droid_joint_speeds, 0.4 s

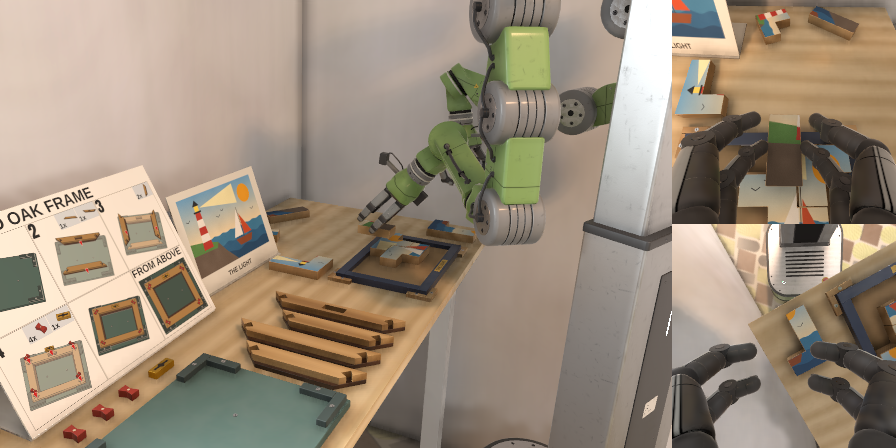R joints -10 -27 84 45 120 151 38, 414 -132 129, -21 0 -98, 0 100 0, 48, tips 18 -32 131, 18 32 131, -18 31 131, -18 -32 130. L joints -28 -20 4 123 119 98 -69, 433 157 91, 58 27 -77, 43 -90 0, 49, tips 18 33 146, 18 -32 147, -18 -24 150, -18 26 151. Torso joints 752. Base. Camera -581 1079 570, 73 -59 -34, -62 -79 2

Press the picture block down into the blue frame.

[0.00, 0.01, 0.00, 0.00, 0.00, 0.00, 0.00, 0.62, 0.000, 0.000, 0.000, 0.000, 0.000, 0.000, 0.000, 0.000, 0.000, 0.000, 0.000, 0.000, -0.24, -0.67, -0.10, 0.48, -0.07, -0.12, 0.43, 0.61, 0.000, 0.000, 0.000, 0.000, 0.000, 0.000, 0.000, 0.000, 0.000, 0.000, 0.000, 0.000, 0.000, 0.000, 0.000, 0.000]
